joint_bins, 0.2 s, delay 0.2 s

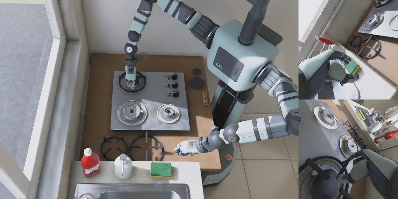R joints 143 62 -17 111 -2 -15 -105, 376 -375 114, -4 -5 -100, 65 76 -7, 35, tips 13 8 105, 13 72 105, 5 38 53, -9 36 47. L joints 125 40 39 111 20 -5 -70, 503 138 232, 0 0 -100, -64 77 0, 43, tips 13 -11 104, 20 -67 105, 5 -67 105, -8 -34 56. Torso joints 825. Base. Camera 1057 411 1429, -42 -40 -81, -75 66 6

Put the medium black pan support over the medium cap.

122 130 131 125 127 128 126 61 128 128 128 128 128 128 128 128 128 128 128 128 128 128 128 128 128 128 128 137 128 128 128 128 128 128 128 128 128 128 128 128 128 128 128 128
